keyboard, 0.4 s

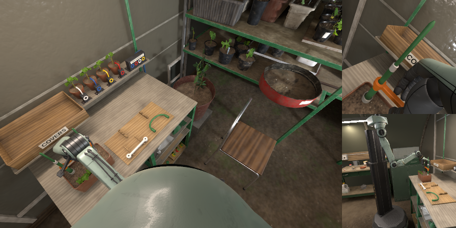R -470 747 280, -7 100 3, -90 -7 42, 27, tips 20 33 148, 28 79 150, 5 78 149, -16 78 145. Base. Camera 929, 0 81 58, 100 0 0

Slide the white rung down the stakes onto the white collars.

> d2 r15 s1 x1 index 0 -2 0
